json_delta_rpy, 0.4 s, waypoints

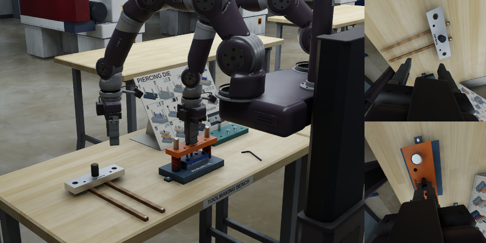R 377 38 117, 0 1 -100, 100 -1 0, 12. L 452 316 185, 1 0 -100, 85 -52 1, 70. Base. Camera -702 1198 736, 66 -68 -33, -72 -69 0

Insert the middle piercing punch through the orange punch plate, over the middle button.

{"right": {"position": {"x": -0.3, "y": -0.2, "z": -0.4}, "rotation": {"roll": 0.0, "pitch": 0.1, "yaw": 0.0}, "grip": 0.29}, "left": {"position": {"x": 0.1, "y": -0.1, "z": -0.1}}, "base": {"forward": -0.3, "left": 0.3, "turn_left": 0.0}}
